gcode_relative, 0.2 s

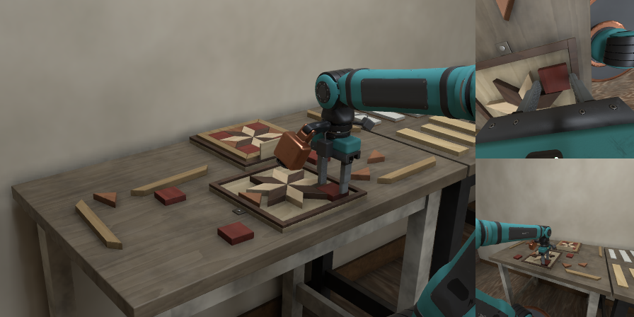R 361 -14 43, 0 0 -100, -100 -9 0, 57. Base. Camera -562 841 615, 78 -50 -38, -54 -84 0

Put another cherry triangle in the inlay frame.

G91 G1 X10.6 Y-32.9 Z11.8
